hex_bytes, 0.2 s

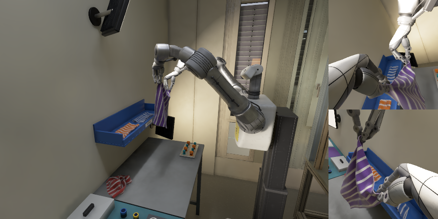R 34 238 1355, -4 99 -16, -99 -6 -11, 0, tips 18 46 135, 26 57 136, 5 51 135, -11 52 131. L -34 155 1215, -3 99 12, 28 12 -95, 0, tips 18 -45 134, 25 -56 136, 7 -53 137, -11 -51 132. Base. Camera 831, 0 28 96, 100 1 0

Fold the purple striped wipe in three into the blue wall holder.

73F7DD7567D27477F4FFF80080080080080080080080080080080080083579080787E7C566EFFF800800800800800800800800800800800800800800800
